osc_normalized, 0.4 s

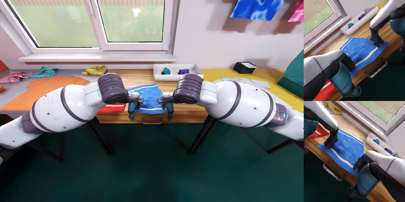R 654 -86 789, -5 -1 -100, 99 16 -5, 66, tips 21 15 153, 30 101 155, 6 101 154. L 652 98 789, -5 1 -100, -98 17 5, 65, tips 21 -15 153, 30 -101 154, 5 -101 154. Base. Head 0 42. Camera 266 0 1220, 74 0 -67, 0 -100 0

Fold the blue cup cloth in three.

[0.085, -0.012, -0.001, 0.017, -0.102, -0.001, -0.12, 0.000, 0.000, 0.000, 0.000, 0.000, 0.000, 0.000, 0.000, 0.000, 0.088, -0.009, -0.001, -0.017, -0.105, -0.001, -0.09, 0.000, 0.000, 0.000, 0.000, 0.000, 0.000, 0.000, 0.000, 0.000, 0.000, 0.000, 0.000, 0.000, 0.000]
